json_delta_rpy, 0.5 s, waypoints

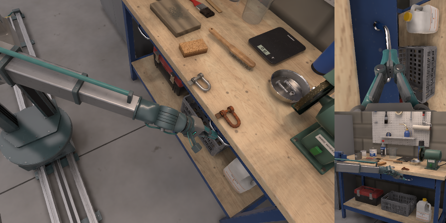R 713 742 63, 43 72 -54, 0 -60 -80, 0. Base. Camera 886 376 802, -41 30 -86, 50 86 7

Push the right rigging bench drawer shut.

{"arm": {"position": {"x": -67.1, "y": -35.4, "z": 5.7}, "rotation": {"roll": 1.0, "pitch": 4.8, "yaw": 5.6}, "grip": 0.18}, "base": {"forward": 0.1, "left": 0.0, "turn_left": 0.1}}
